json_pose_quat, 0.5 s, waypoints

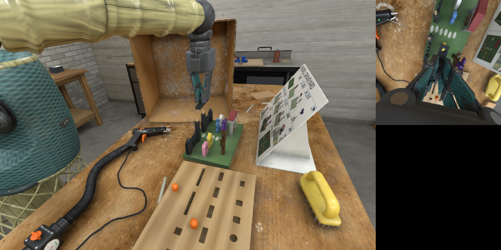R 767 -101 248, 0 0 -100, 89 -46 0, 11. Base. Camera 706 -678 479, 0 86 -51, 100 -5 -8
{"arm": {"position": [0.767, -0.101, 0.248], "rotation": [0.001, -0.853, -0.522, 0.002], "gripper": 0.011}, "base": [0.000, 0.000, 0.000]}

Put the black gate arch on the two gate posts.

{"arm": {"position": [0.765, -0.019, 0.271], "rotation": [0.001, -0.855, -0.518, 0.002], "gripper": 0.007}}
